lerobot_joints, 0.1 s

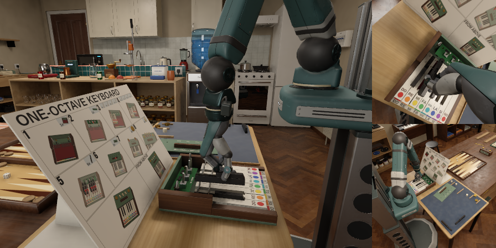R joints -55 34 121 29 51, 245 329 77, -64 -9 -77, 77 1 -64, 0, tips 45 60 110, 20 46 120, 6 40 64. Torso joints 635. Base. Camera 163 828 341, 37 -89 -28, -93 -38 -1
{"j1.pos": -55.3, "j2.pos": 34.3, "j3.pos": 121.2, "j4.pos": 29.1, "j5.pos": 51.5, "grip.pos": 0, "thumb_x.pos": 45.0, "thumb_y.pos": 60.4, "thumb_z.pos": 109.5, "index_x.pos": 19.9, "index_y.pos": 46.0, "index_z.pos": 119.9, "middle_x.pos": 5.6, "middle_y.pos": 40.0, "middle_z.pos": 63.8, "t1.pos": 635.2, "forward.pos": 0.0, "left.pos": 0.0, "turn_left.pos": 0.0}

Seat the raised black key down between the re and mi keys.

{"j1.pos": -55.2, "j2.pos": 36.0, "j3.pos": 120.1, "j4.pos": 29.5, "j5.pos": 51.7, "grip.pos": 0, "thumb_x.pos": 41.6, "thumb_y.pos": 60.4, "thumb_z.pos": 110.4, "index_x.pos": 20.0, "index_y.pos": 45.3, "index_z.pos": 119.6, "middle_x.pos": 5.5, "middle_y.pos": 40.0, "middle_z.pos": 64.4, "t1.pos": 635.2, "forward.pos": 0.1, "left.pos": 0.0, "turn_left.pos": 0.0}
